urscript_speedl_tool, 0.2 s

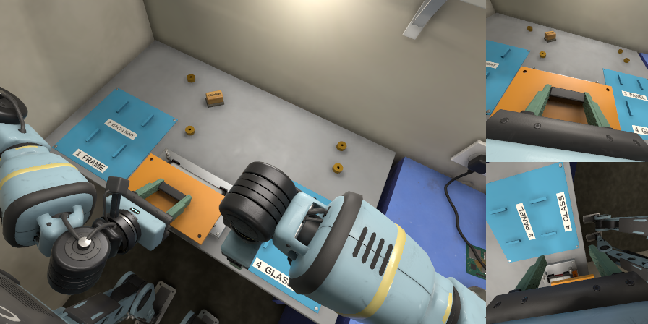R 36 509 99, 2 100 -2, -50 -1 -87, 82. L -122 527 197, 42 57 70, 86 -1 -51, 60. Base. Camera 624, 4 89 46, 100 -4 0

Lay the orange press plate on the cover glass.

speedl(in_tool([0.000, 0.000, 0.000, 0.00, 0.00, 0.00]), a=5) # right
rq_move(66) # right
speedl(in_tool([-0.037, -0.004, 0.004, 0.00, 0.00, 0.00]), a=5) # left
rq_move(144) # left
set_base([0.000, 0.000, 0.00])
